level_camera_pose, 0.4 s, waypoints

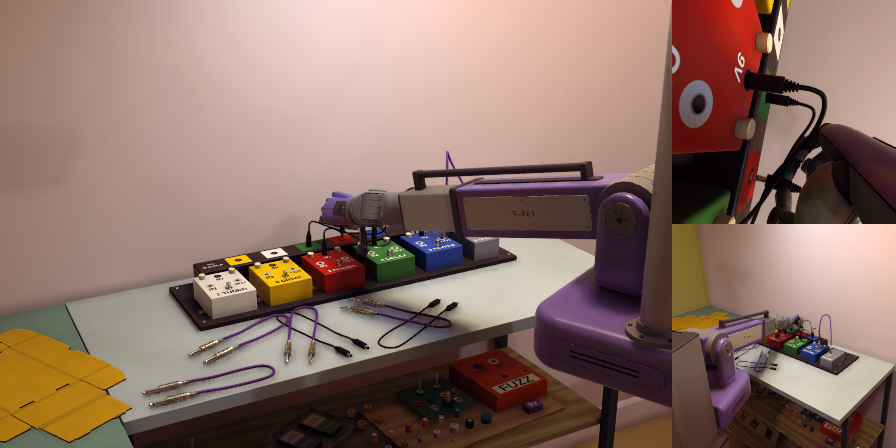R 2 704 1948, 20 54 82, -93 -15 33, 0, tips 17 37 104, 21 58 104, 7 33 70, -8 29 64, -17 31 56. Base. Camera 797, -1 34 94, 100 2 0
R500676737520554582407485533000t500500500i500500500m500500500r500500500l500500500 B500500500

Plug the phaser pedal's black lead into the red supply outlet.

R500679736520555581407484533001t502508496i501491495r499500498l500500501
